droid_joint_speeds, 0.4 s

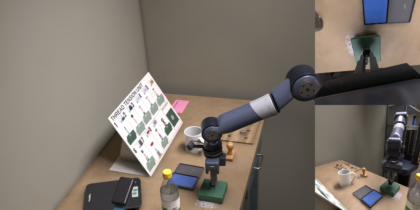R joints -28 45 67 0 68 8, 533 253 70, -1 0 -100, 34 -94 -1, 15. Torso joints 512. Camera 19 1376 1103, 47 -73 -49, -87 -49 -10

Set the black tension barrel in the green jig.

[0.00, 0.00, -0.01, 0.00, 0.01, 0.00, 0.71, 0.000]
